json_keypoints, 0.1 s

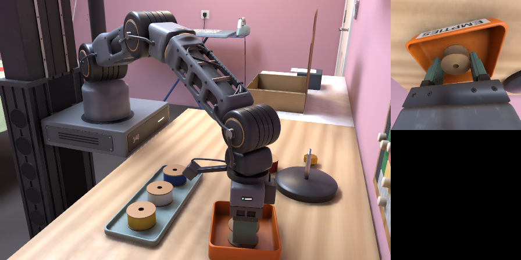R 564 -350 34, 0 1 -100, -21 98 1, 54. Base. Camera 657 -873 426, -31 88 -37, 94 34 0
{"arm": {"points": [564.3, -350.5, 154.5, 571.8, -386.1, 34.2, 556.1, -313.4, 34.7]}, "base": [0.0, 0.0, 0.000]}

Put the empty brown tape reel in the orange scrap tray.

{"arm": {"points": [564.4, -350.6, 153.4, 573.7, -395.0, 33.1, 554.2, -304.6, 33.7]}}
